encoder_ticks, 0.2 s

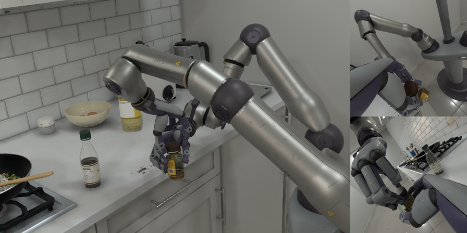R joints 9 26 133 -90 -54 97, 451 -60 992, -30 90 -31, 95 31 -1, 40, tips 17 22 137, 25 78 138, 6 79 138, -14 78 134. L joints -33 53 40 22 105 -95, 452 -61 1041, -3 -1 -100, 72 70 -2, 48, tips 17 -19 137, 25 -84 138, 6 -84 137, -11 -31 87. Camera 286 935 1505, 14 -92 -35, -99 -13 -7
2148,2348,3557,1023,1433,3149,40,17,22,137,25,78,138,6,79,138,-14,78,134,1667,2654,2504,2295,3238,969,48,17,-19,137,25,-84,138,6,-84,137,-11,-31,87

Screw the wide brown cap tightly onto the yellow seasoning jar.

2148,2348,3558,1023,1433,3149,25,18,56,126,24,58,133,5,67,134,-13,71,132,1670,2632,2543,2295,3195,996,48,16,-19,137,25,-84,138,5,-85,137,-11,-31,88
